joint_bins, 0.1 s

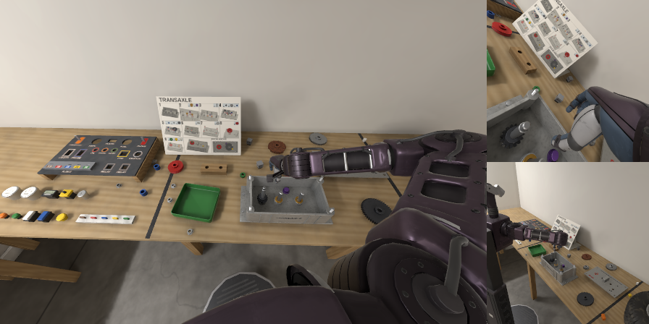R joints 87 74 -116 131 29 -61 85, 418 -257 172, 2 -2 -100, 99 -12 2, 30, tips 13 10 105, 13 68 105, 5 37 62, -8 34 56, -18 33 50. Torso joints 804. Base. Head -20 50. Camera 120 -25 671, 60 -22 -77, -34 -94 0

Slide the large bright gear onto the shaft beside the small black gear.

128 128 128 128 128 128 128 95 128 128 128 128 128 128 128 128 128 128 128 128 128 128 128 128 137 111 128 128 128
